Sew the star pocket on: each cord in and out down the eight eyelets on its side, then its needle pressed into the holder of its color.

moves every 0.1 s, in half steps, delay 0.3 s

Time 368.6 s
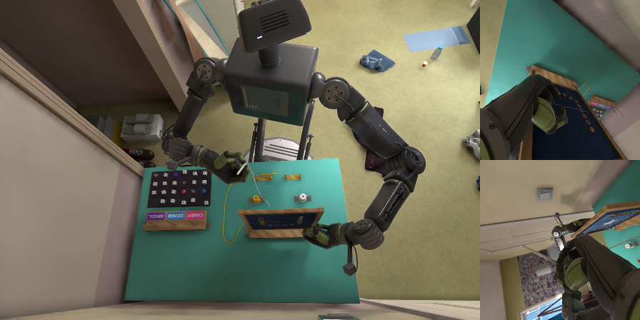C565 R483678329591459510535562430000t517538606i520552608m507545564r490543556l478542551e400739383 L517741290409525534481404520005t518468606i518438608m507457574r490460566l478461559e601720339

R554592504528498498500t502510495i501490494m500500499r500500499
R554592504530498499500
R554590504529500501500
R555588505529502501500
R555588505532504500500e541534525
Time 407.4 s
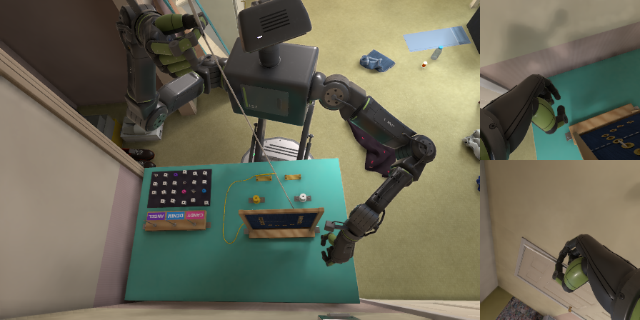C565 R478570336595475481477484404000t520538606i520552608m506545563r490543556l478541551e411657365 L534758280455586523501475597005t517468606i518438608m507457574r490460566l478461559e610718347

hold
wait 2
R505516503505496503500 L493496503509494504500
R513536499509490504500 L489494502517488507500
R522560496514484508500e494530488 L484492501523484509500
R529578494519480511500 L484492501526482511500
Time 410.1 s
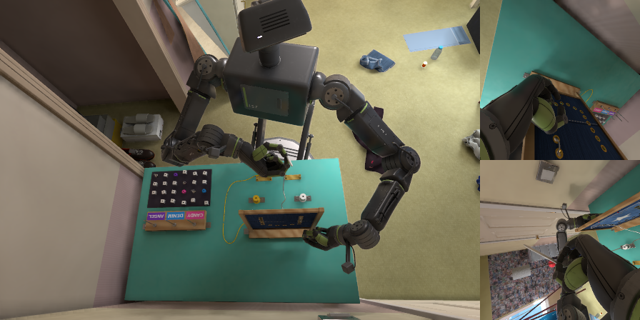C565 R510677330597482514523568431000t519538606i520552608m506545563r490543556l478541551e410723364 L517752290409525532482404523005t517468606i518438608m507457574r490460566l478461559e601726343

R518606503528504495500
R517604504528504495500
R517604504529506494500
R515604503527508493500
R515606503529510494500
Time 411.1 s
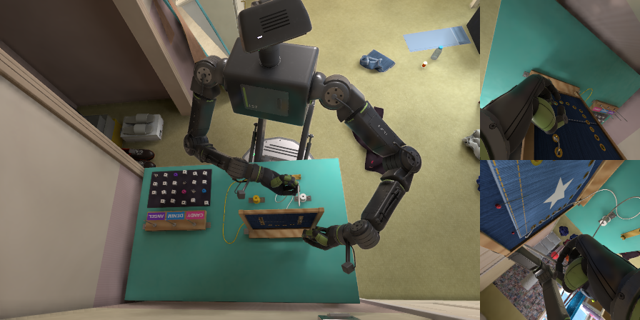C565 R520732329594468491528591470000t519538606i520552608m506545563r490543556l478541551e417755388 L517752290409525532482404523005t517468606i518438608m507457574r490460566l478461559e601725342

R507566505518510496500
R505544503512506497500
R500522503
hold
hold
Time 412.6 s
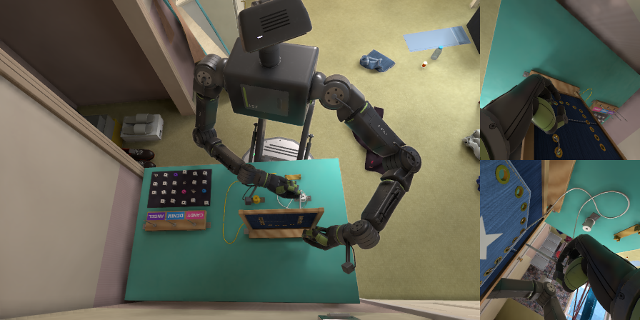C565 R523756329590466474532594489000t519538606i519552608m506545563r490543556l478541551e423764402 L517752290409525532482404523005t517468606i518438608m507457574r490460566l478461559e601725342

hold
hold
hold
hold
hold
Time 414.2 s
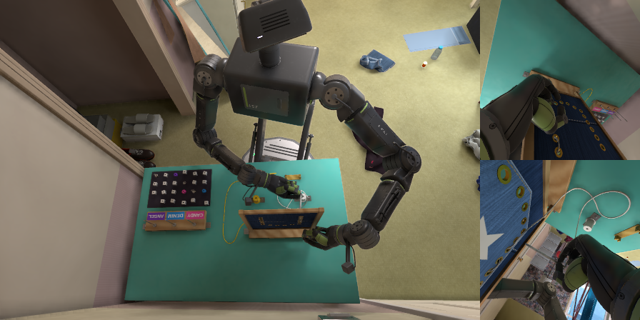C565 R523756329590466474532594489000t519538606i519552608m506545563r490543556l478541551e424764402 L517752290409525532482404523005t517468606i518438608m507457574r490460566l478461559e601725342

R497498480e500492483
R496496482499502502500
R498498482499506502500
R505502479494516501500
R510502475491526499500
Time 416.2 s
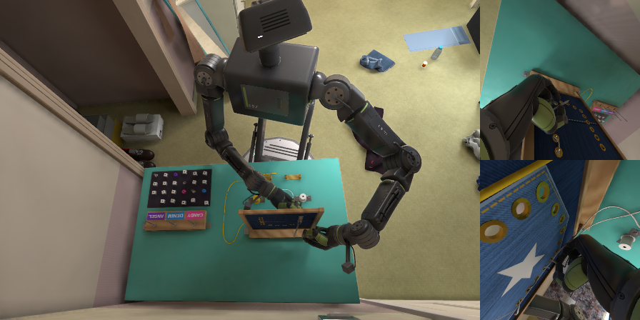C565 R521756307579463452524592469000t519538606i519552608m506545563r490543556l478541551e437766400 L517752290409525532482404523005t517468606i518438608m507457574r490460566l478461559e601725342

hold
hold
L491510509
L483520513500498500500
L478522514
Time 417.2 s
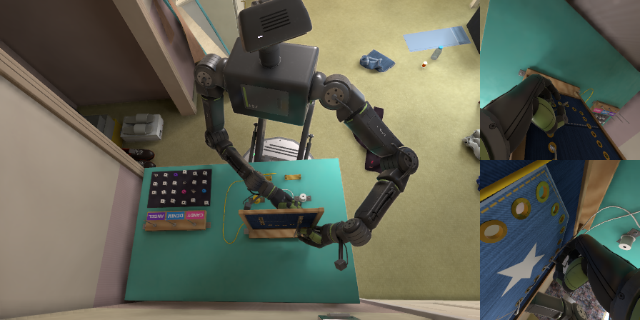C565 R521756307579462452524592469000t519538606i519552608m506545563r490543556l478541551e437766400 L512757293408525531482404523005t517468606i518438608m507457574r490460566l478461559e600728343

hold
hold
Lt500495500i501506499
hold
Li501505500
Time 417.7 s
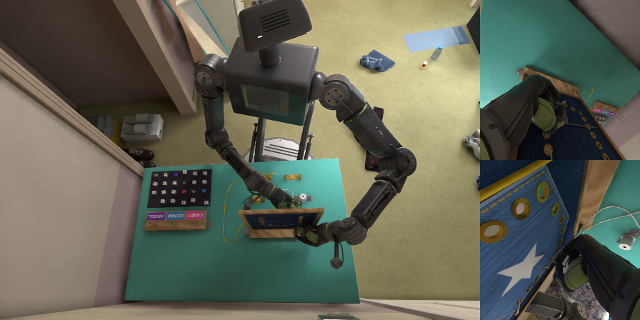C565 R522756307579463452524592469000t519538606i519552608m506545563r490543556l478541551e437766400 L510758293408525531482404523005t517468606i518438608m507457574r490460566l478461559e599729343

Li500505500
Li500505500
Lt500499500
Lt500501499i500501499
Lt501498498i501503498m500500498r500500498l501500499
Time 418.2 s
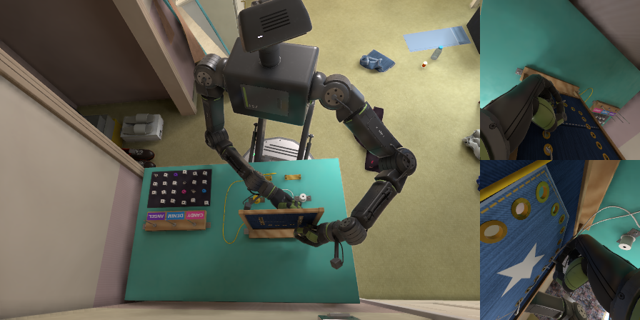C565 R522756307579463452524592469000t519538607i519552608m506545563r490543556l478541551e437766400 L510758293408525531482404523000t517463606i519446608m507457574r490460566l478461559e599729343

Lm500500497r500500497l501500498
Lt501496499i501504499
Lt500496499m500500497r500499498l500500498
Lt500495498i500504498r500499498l500500498
Lt500494497i500505497m500500497r500499498
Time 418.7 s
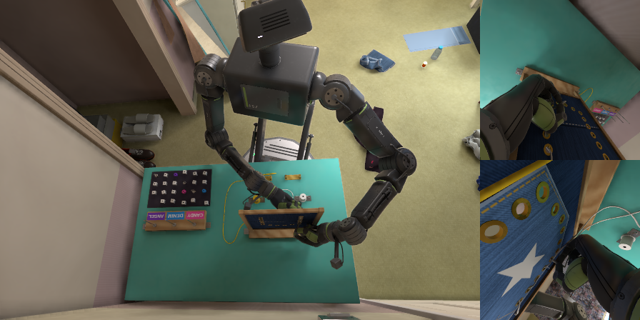C565 R521756307579462452524592469000t519538607i519552608m506545563r490543556l478541551e437766400 L510758293408525531482404523000t518463606i520448608m507457572r490460564l479460557e599729343

Lt501493497i501506497r500499498l500499498
Li501507496m500500498r500499498
Lt501492496m500499498r500499498l500499498
Lt501491495i502508495m500499498r500499498
Rt500507496i501493495
Rt500502499i500498499 Lt501490495i502509494m500500498r500500498l501500498
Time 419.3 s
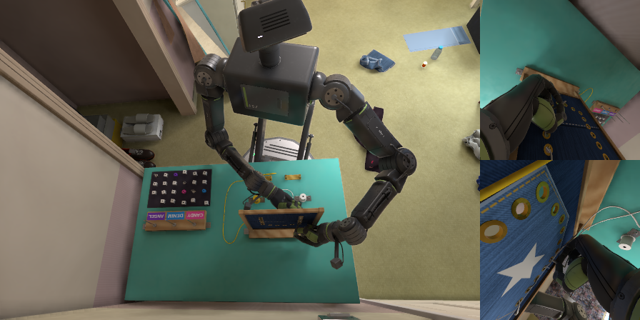C565 R522756307579463452524592469000t519538607i519552608m506545563r490543556l478541551e437766400 L510758293408525531482404523000t518463606i519448608m507456567r490458560l478459554e599729343

Rt500498500i500501500
Rt500496500i500504500 Lt501489494i501510494m500500498r500499498l500499498
Rt500493501i499509500m500500501r500500501l500500501
Rt499494501i499509500m500498504r500498504l500500503
Rt499498500m500500506r500499503l500499503
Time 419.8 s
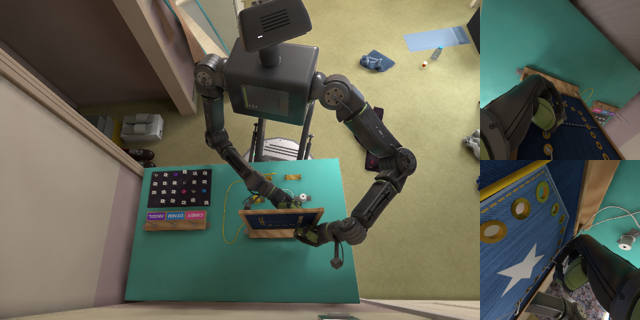C565 R522756307579463452524592469000t519537607i519553608m506545563r490543556l478541551e437766400 L510758293408525531482404523000t517463607i519448608m507456565r490458558l479459552e599729343

Ri500502499m500500506r500498506l501498505
Rm500500506l500499503 Li502510493m500499499r500500499
Rm500499505r500500504l500500503
R494500505m500499504r500500502l500500502
R483506513r500500502
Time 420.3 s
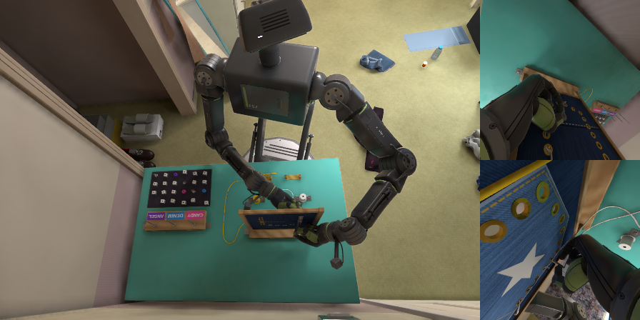C565 R522756307579462452524592469006t518532607i518562608m506545569r490541561l478540555e437766400 L510758293408525531482404523000t517463607i519448609m507455564r490457557l478458551e599729343

R475512524r500500502e470502515 L497496498
R472516536r500500502l501500501e465504529 L488494482
R469514547496498502500 L480490466
R464502550490492507500 L475488453
R456490547482484514500l500499501 L478482452496500502500
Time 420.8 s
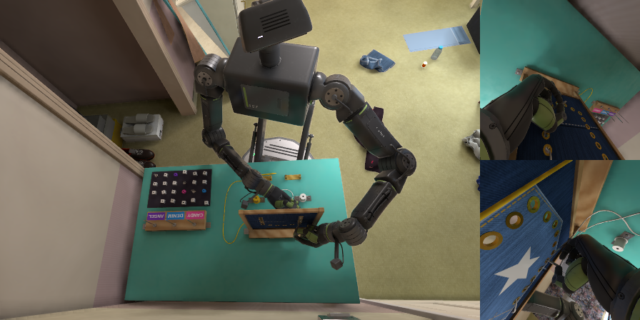C565 R518758310579463452524592469006t518532607i518562607m506543574r490541565l478540558e433766403 L510757292408525531482404523000t518463607i520448609m507455563r490457556l478458551e599729342

R447474543472478522500 L490462466489502509500
R439462540466474527500 L507440483480504518500
R438458539464470530500 L522418501471506523500
R438458535464468530500 L530404509466508527500
R439460530465466529500 L530400514465510529500
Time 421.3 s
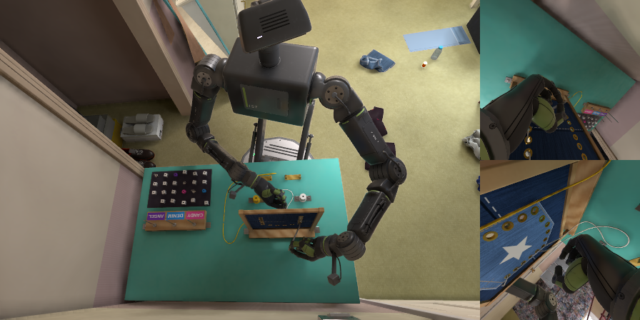C565 R505755324591469471515588454006t518532607i518562607m506543574r490541566l479539560e410760408 L506749281407521531489405531000t518463607i520448609m507454563r490457556l478458551e592729336

R440462526465466529500 L528400515465510529500
R440462521466468527500 L527402517465510529500
R447466519468470524500 L528402520464512530500
R461474514474476519500 L531402522464512530500
R477482508483484513500 L531402525466510530500
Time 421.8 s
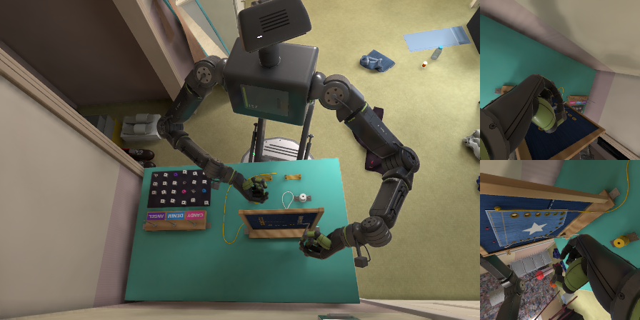C565 R491747333599490504510574433006t518532607i518562607m506543574r490541566l479539560e391744405 L513725283406508534514419557000t518463607i520448609m507455563r490457556l478458551e601726342

R489492505 L529402528465510532500
L530406531462512532500
R499498502 L530410534461512534500
L528422537462512532500
L522450538465510529500
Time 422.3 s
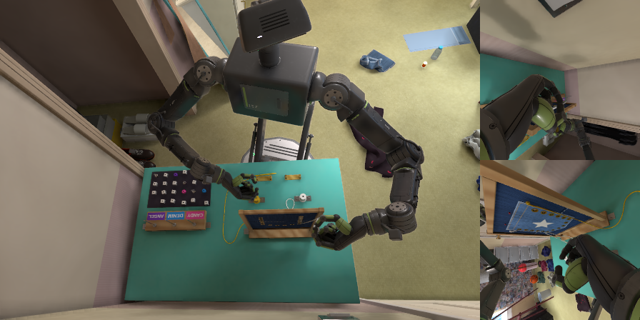C565 R483743336598505519512564424006t518532607i518562607m506543574r490541566l479539560e384736404 L523696290411493544542454578000t518463607i520448609m507455563r490457556l478458551e605727348

L514482532470508525500
L504510522480506518500
L497524515490504510500
L497516508
L498504503499502502500
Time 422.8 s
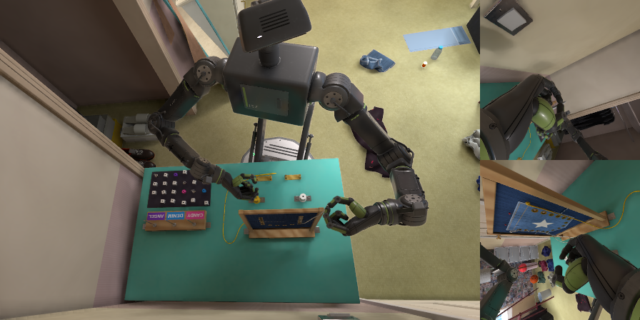C565 R483743336598505519512564424006t518532607i518562607m506543574r490541566l479539560e385736404 L528685298417487554555488583000t518463607i520448609m507455563r490457556l478458551e601735350

hold
hold
hold
hold
Lt502489494
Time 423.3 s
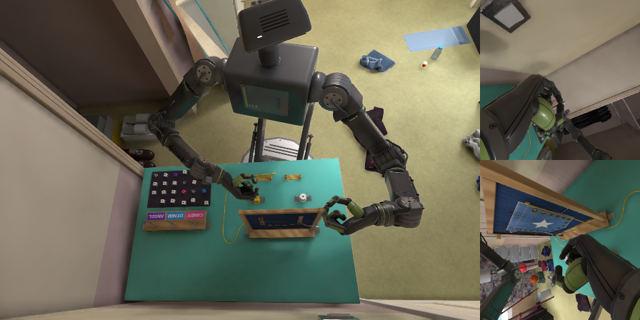C565 R483743336598505519512564424006t518532607i518562607m506543574r490541566l479539560e385736404 L528688299418486556557493582000t518463607i520448609m507455563r490457556l478458551e598739351

hold
hold
hold
hold
hold
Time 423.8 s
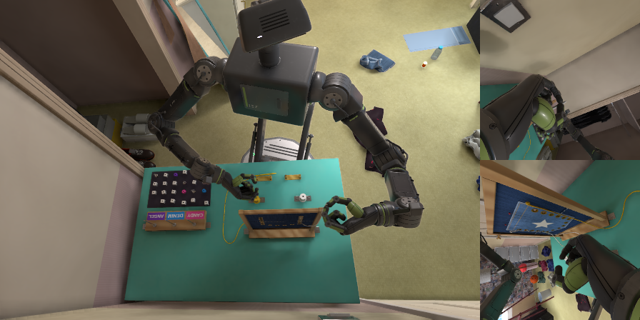C565 R483743336598505519512564424006t518532607i518562607m506543574r490541566l479539560e385736404 L528688299418486556557493582000t518463607i520448609m507455563r490457556l478458551e598739351

hold
hold
hold
hold
L495506507495500494500
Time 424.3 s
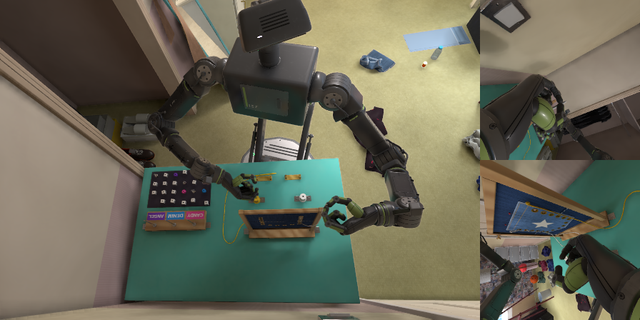C565 R483743336598505519512564424006t518532607i518562607m506543574r490541566l479539560e385736404 L528688299418486556557493582000t518463607i520448609m507455563r490457556l478458551e598739351

L494514508491500491500
L495510511495500494500
L496502512497500498500
L498498513
L500500514
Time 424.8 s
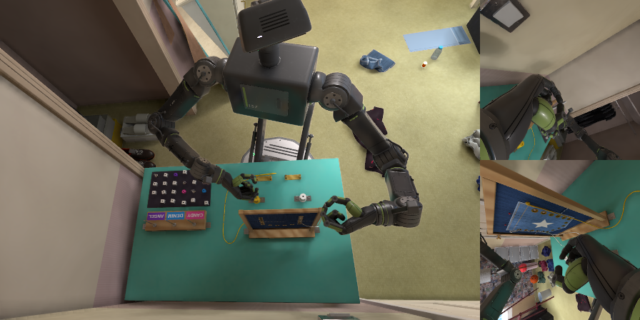C565 R483743336598505519512564424006t518532607i518562607m506543574r490541566l479539560e385736404 L527690300418491556557493582000t518462607i520448609m507455563r490457556l478458551e599739351

L500510510
L501524506501500498500t503489494i501511492
L500540503502500497500
L500556503502500494500
L502564501503500495500
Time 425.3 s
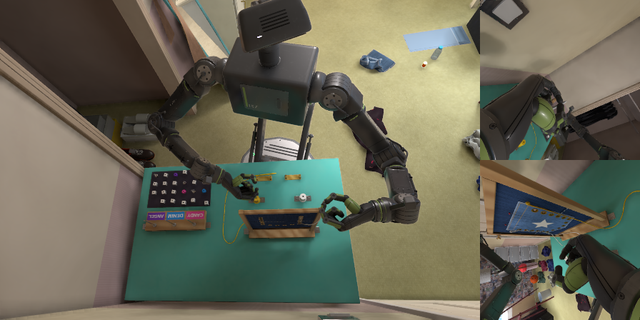C565 R483743336598505519512564424006t518532607i518562607m506543574r490541566l479539560e385736404 L528693302418491556556494582000t519462607i520448609m507455563r490457556l478458551e599741354

L503564500503500495500
L503560500503500495500
L503550502
L502532504501500496500
Lt497490494
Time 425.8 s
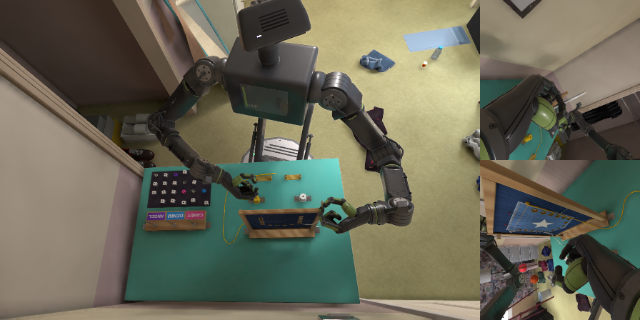C565 R483743336598505519512564424006t518532607i518562607m506543574r490541566l479539560e385736404 L528705302417493556556491582000t522463607i520448609m507455563r490457556l478458551e599745359

hold
hold
L500484500498498499500e508492499
L501462498496494499500e515484493
L502430497492488501500
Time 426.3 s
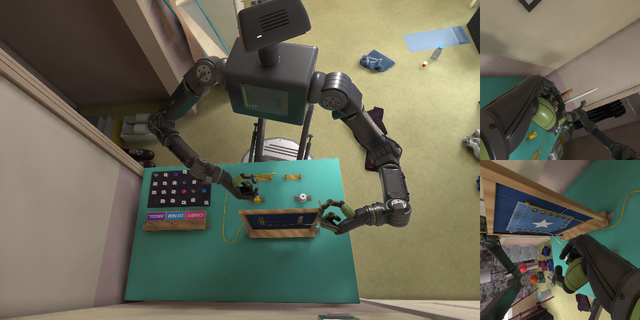C565 R483743336598505519512564424006t518532607i518562607m506543574r490541566l479539560e385736404 L528710303417494556556489582000t520463607i520448609m507455563r490457556l478458551e598746361

L502410497489484502500
L502398497487482501500
L503392495487478501500
L503390495487478501500
L506392495486478502500
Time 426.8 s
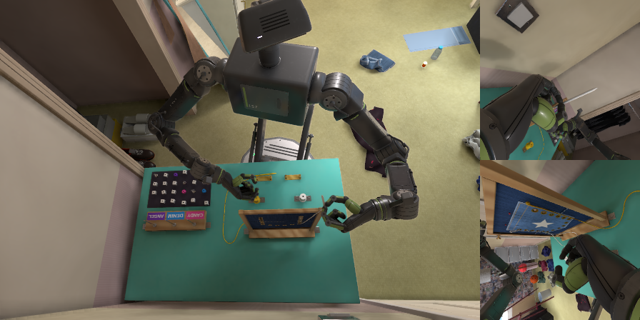C565 R483743336598505519512564424006t518532607i518562607m506543574r490541566l479539560e385736404 L529694301412498548548495588000t520463607i520448608m507455563r490457556l478458551e602741358

L505392493484476501500
L505392493484474501500
L505392493484474501500
L505394493483474503500
L506394492483474503500
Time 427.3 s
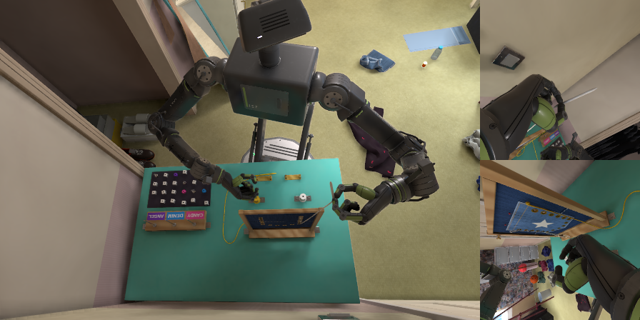C565 R483743336598505519512564424006t518532607i518562607m506543574r490541566l479539560e385736404 L530663297403503525526509596000t520463607i520448608m507455563r490457556l478458551e610722350

L507394490483474503500
L509394491482472502500
L509394491482470502500
L506394492482470502500
L506392492482472502500
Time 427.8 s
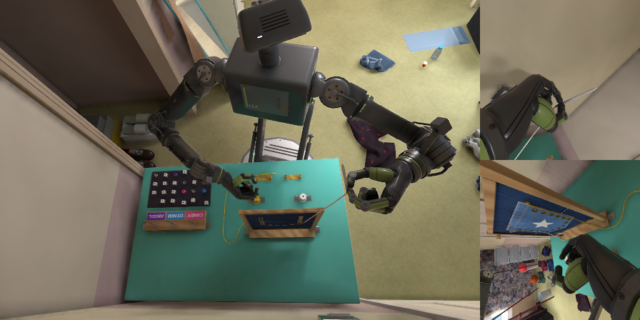C565 R483743336598505519512564424006t518532607i518562607m506543574r490541566l479539560e385736404 L532637293400504504504523597000t520463607i520448608m507455563r490457556l478458551e614705347

L507392490482470502500
L507394490480470503500
L507396493480470503500
L506398492480470503500
L506402492482470502500
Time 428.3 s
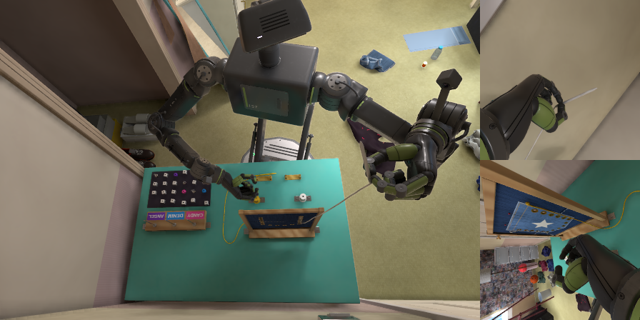C565 R483743336598505519512564424006t518532607i518562607m506543574r490541566l479539560e385736404 L534606287404501473476541588000t520463607i520448608m507455563r490457556l478458551e602687333

L504412491483472500500
L505434493486478502500
L502456497490486503500
L502476501
hold
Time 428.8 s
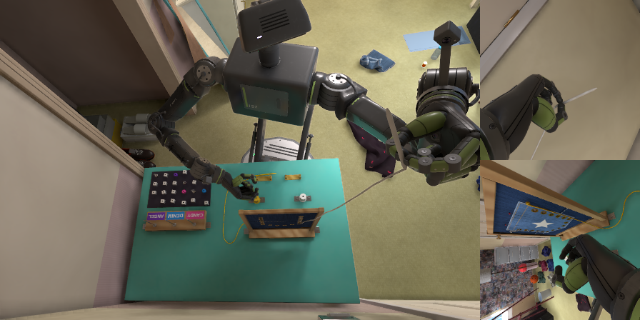C565 R483743336598505519512564424006t518532607i518562607m506543574r490541566l479539560e385736404 L536583283412494452457554572000t520463607i520448608m507454563r490457556l478458551e592673328

hold
hold
hold
L498498503
R499498502497500500500 L498500503
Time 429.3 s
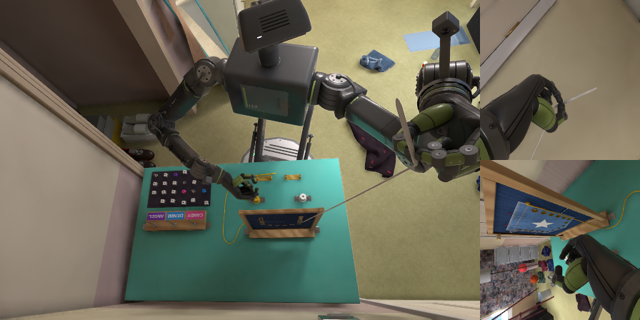C565 R483743336598505519512564424006t518532607i518562607m506543574r490541566l479539560e384736404 L536579283415492449453555569000t520463607i520448608m507455563r490457556l478458551e589670327

R504500501490496503500 L494514501501500496500
R510504500481492506500 L491532499501504488500
R515504496473490507500 L486558495503508482500
R516504494468490507500 L483578493502510480500e535540513
R518506496468490507500 L480590490502512477500
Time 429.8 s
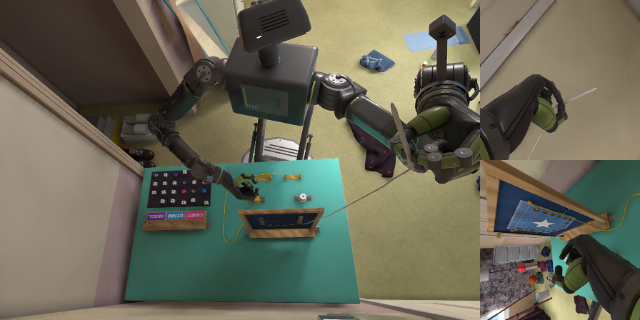C565 R484744336597508522513558420006t518532607i518562607m506543574r490541566l479539560e385737403 L535583282414496449456556570000t520463607i520448608m507455563r490457556l478458551e590672327

R518506496467488508500 L479596492502512477500
R516504494467488508500 L479596495500514476500
R516504494465488507500 L477598494499516474500
R516506494465490507500 L479598492496516478500
R518506496467490508500e514504488 L480598493495516479500e537540534
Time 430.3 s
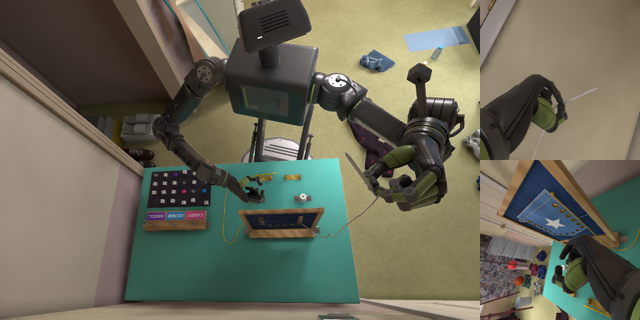C565 R488746334594521527518536408006t518532607i518562607m506543574r490541566l479539560e388740401 L531606280410513458474562574000t520463607i520448608m507455563r490457556l478458551e598683330

R518504496467488508500 L482598494495516479500
R516502494467488508500 L481598496494518481500
R516506494468490507500 L479600495493520483500
R516506494467490508500 L482600494493520483500
R517506493467490508500 L483600496491520481500
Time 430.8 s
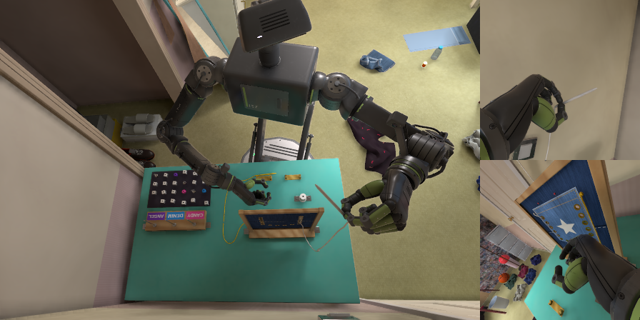C565 R493748332589537528527507404006t518532607i518562607m506543574r490541566l479539560e392742398 L526635278409530471498567574000t520463607i520448608m507455563r490457556l478458551e608694339

R517504493467490508500 L483600496489520485500
R516504494467490508500 L482602497489522485500t498490494
R516504494465490507500 L482602497488524486500
R517506493465490507500 L482602497488524486500
R517506493467490508500 L485602497485524487500e467564494
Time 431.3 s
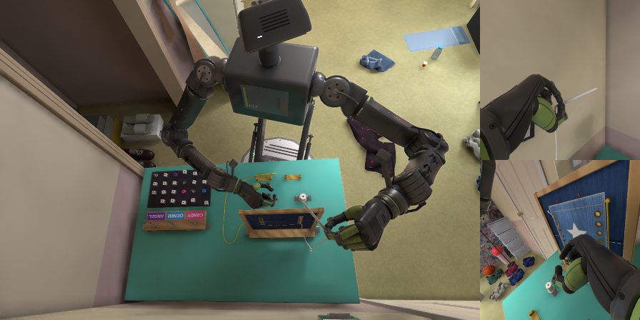C565 R498751329582553521538477410006t518532607i518562607m506543574r490541566l479539560e397745394 L521666276410542486524572566000t519463607i520448608m507455563r490457556l478458551e611708344

R517504493467490508500 L487602498485524487500
R517504493465490507500 L487602498485524490500
R517506493465490507500 L486602500485526490500
R516506492467490508500 L486602500484526488500
R516504492467490508500 L486602500483526490500
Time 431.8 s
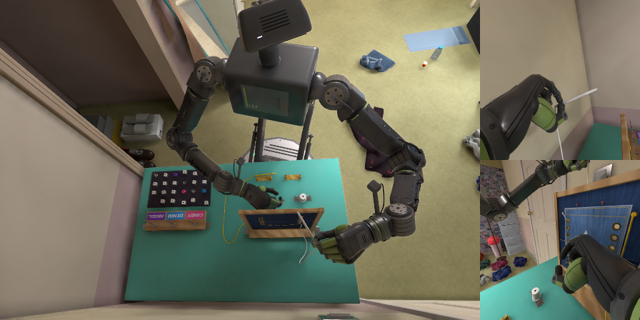C565 R503753326576564510549454426006t518532607i518562607m506543574r490541566l479539560e402747391 L518695275414551500545575548000t519463607i520448608m507455563r490457556l478458551e602726343

R516506492467492508500 L486602500484526491500e459526485
R519506491465492507500 L486602500484528491500e458518483
R519508491465490507500 L488600499483528493500e453514476
R519508491467490508500 L487600501483528493500
R516508492466492510500 L487602501483528493500
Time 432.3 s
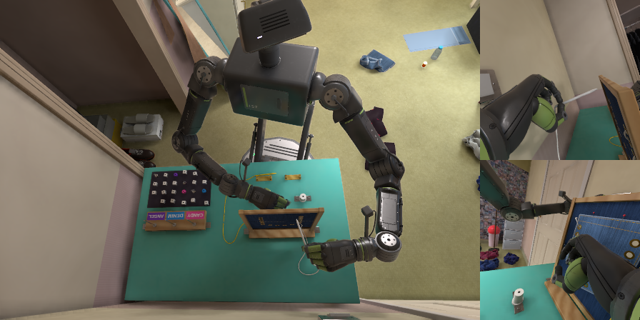C565 R507756322571570496558439445006t518532607i518562607m506543574r490541566l479539560e407749389 L515722275419558512559576527000t519463607i520448608m507455563r490457556l478458551e592735341

R516506492465492507500 L489596502482528494500
R517506490465492507500 L489586502483526496500
R516506492471492506500 L492566501488520496500
R512504494477494505500 L493544503491514496500
R506502499486496502500 L498522503
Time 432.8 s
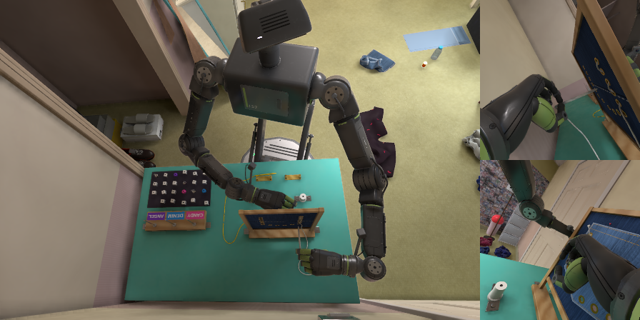C565 R513759318566571477567430475006t518532607i518562607m506543574r490541566l479539560e414753387 L512752275428565524566575495000t519463607i520448608m507455563r490457556l478458551e574737332

hold
hold
hold
hold
hold
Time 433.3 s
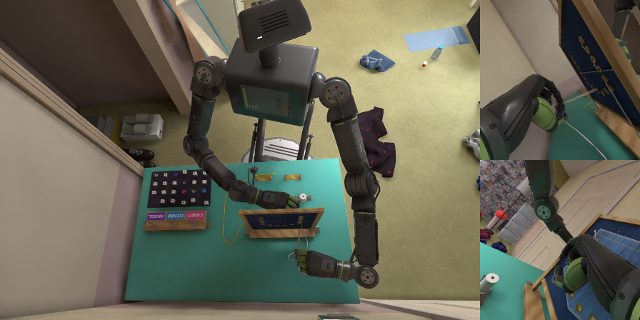C565 R515759317566570472569429485006t518532607i518562607m506543574r490541566l479539560e417754387 L512759275430567525566574488000t519463607i520448608m507455563r490457556l478458551e570735329

hold
hold
hold
hold
L499496504
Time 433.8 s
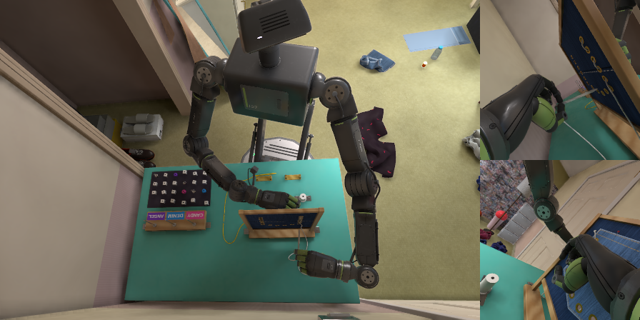C565 R515759317566570472569429485006t518532607i518562607m506543574r490541566l479539560e417754387 L512759275430567525567574488000t519463607i520448608m507455563r490457556l478458551e570735329

hold
hold
L496514499508504499500
L493528500516506499500
L493522510513504499500
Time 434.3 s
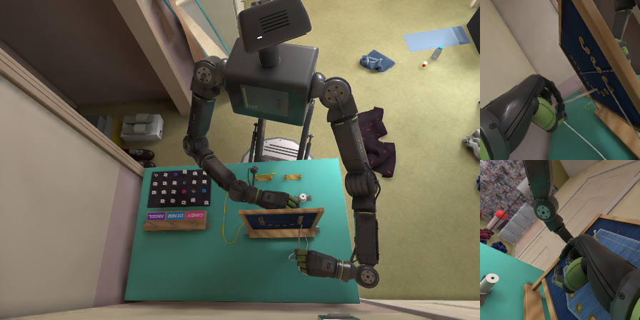C565 R514759317566570472569429485006t518532607i518562607m506543574r490541566l479539560e417754387 L512758275430567525567574488000t519463607i520448608m507455563r490457556l478458551e570735329

L501510523507502497500
L505502528
L505498528
L503496524
L501496523
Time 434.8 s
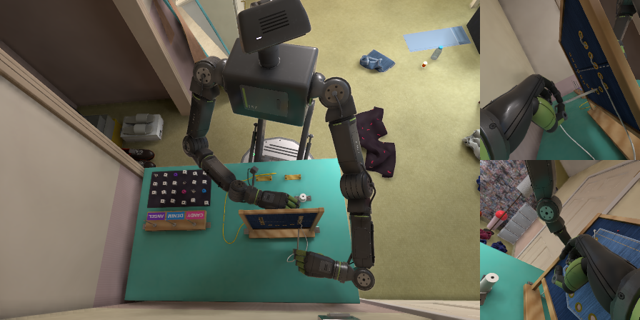C565 R514760316566570472569429485006t518532607i518562607m506543574r490541566l479539560e417754387 L512764278432565534567574493000t519463607i520448608m507455563r490457556l478458551e566734327

L500496524500506500500
L498498530499512502500
L496496537497518500500e504498501
L495496541497520498500
L501496543498516499500
